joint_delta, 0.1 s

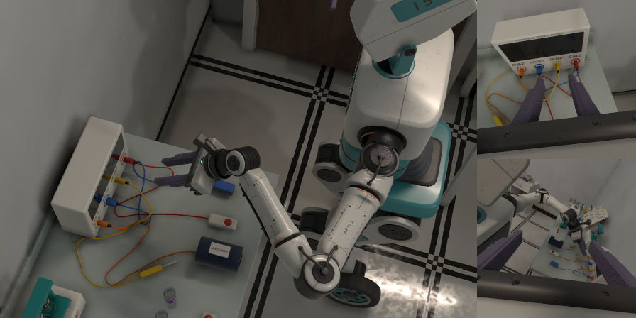R joints 81 31 -14 109 -58 88 -16, 308 -53 453, -8 94 -33, 95 17 26, 128. L joints 92 80 -79 125 -119 65 50, 541 343 171, 76 -1 -65, -1 -100 0, 45. Torso joints 274. Base. Camera 191 1084 1779, 10 -45 -88, -96 -27 3

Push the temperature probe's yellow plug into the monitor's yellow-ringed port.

L503498503497511507495500 B500500500
